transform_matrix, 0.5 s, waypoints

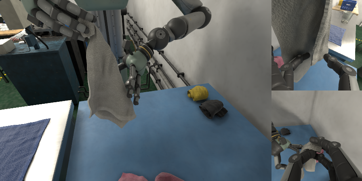R 570 -44 1301, 52 74 -44, 85 -40 34, 0, tips 0 -2 143, 23 -8 141, 0 14 149, -23 -10 141. L 516 -6 1102, 40 -79 -47, -89 -46 0, 34, tips 0 27 145, 23 -102 129, 0 -25 147, -23 -103 129. Base. Camera 904 4 1378, -77 14 -62, 19 98 -2
right matrix: -0.073 0.854 0.516 0.570 0.547 -0.398 0.736 -0.044 0.834 0.336 -0.438 1.301; gripper: 0.000; thumb: 0.000 -0.002 0.143; index: 0.023 -0.008 0.141; middle: 0.000 0.014 0.149; ring: -0.023 -0.010 0.141
left matrix: 0.215 -0.889 0.404 0.516 -0.417 -0.457 -0.785 -0.006 0.883 0.001 -0.469 1.102; gripper: 0.034; thumb: 0.000 0.027 0.145; index: 0.023 -0.102 0.129; middle: 0.000 -0.025 0.147; ring: -0.023 -0.103 0.129
base: 0.000 0.000 0.000

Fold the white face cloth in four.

right matrix: -0.073 0.854 0.515 0.570 0.547 -0.398 0.736 -0.044 0.834 0.336 -0.438 1.301; thumb: 0.000 0.016 0.131; index: 0.023 -0.009 0.141; middle: 0.000 -0.008 0.140; ring: -0.023 -0.011 0.140
left matrix: 0.215 -0.889 0.404 0.517 -0.417 -0.458 -0.785 -0.005 0.883 0.001 -0.469 1.102; index: 0.023 -0.103 0.128; middle: 0.000 -0.025 0.146; ring: -0.023 -0.103 0.130
base: 0.000 0.001 0.000
